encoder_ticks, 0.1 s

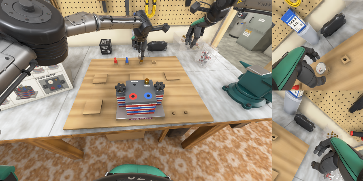R joints 116 38 -114 64 -82 53 -160, 684 -253 145, 0 0 -100, 99 11 0, 22, tips 15 28 125, 24 66 126, 6 66 125, -10 40 66, -21 39 60. L joints 108 2 -116 51 82 -58 63, 688 5 78, 3 2 -100, -99 -12 -4, 55, tips 15 -12 124, 24 -82 125, 6 -82 125, -10 -40 66, -21 -39 59. Torso joints 291. Base. Head 3 44. Camera 115 4 394, 66 4 -75, 5 -100 0
3368,2475,746,2773,1117,2649,226,22,15,28,125,24,66,126,6,66,125,-10,40,66,-21,39,60,3276,2075,724,2631,2978,1390,2767,55,15,-12,124,24,-82,125,6,-82,125,-10,-40,66,-21,-39,59,291,0,0,2048,2083,2548

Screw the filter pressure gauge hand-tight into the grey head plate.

3368,2475,746,2773,1117,2649,226,23,15,28,125,24,66,126,6,65,125,-10,40,66,-22,39,60,3264,2074,720,2631,2967,1399,2777,55,15,-12,124,24,-82,125,6,-82,125,-10,-40,66,-21,-39,59,291,0,0,2048,2083,2546
